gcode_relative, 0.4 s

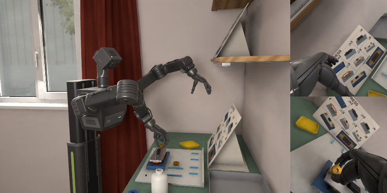R 401 33 79, 2 0 -100, 97 24 2, 24, tips 13 22 104, 21 58 105, 5 60 105, -8 36 47, -18 35 42. L 559 270 344, 0 0 -100, -100 0 0, 81, tips 13 10 103, 18 -89 104, 3 -90 105, -11 -90 102, -24 -88 86. Base. Camera 939 -1207 527, -45 88 -13, 89 45 -2

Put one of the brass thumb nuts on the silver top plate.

T1 G91 G1 X0.0 Y0.0 Z0.0 A0.0 B0.0 C0.0 S30.1
T1 M100 (thumb) -1.4 -20.4 5.0
T1 M100 (index) 2.3 12.8 2.2
T1 M100 (middle) 0.0 9.7 1.9
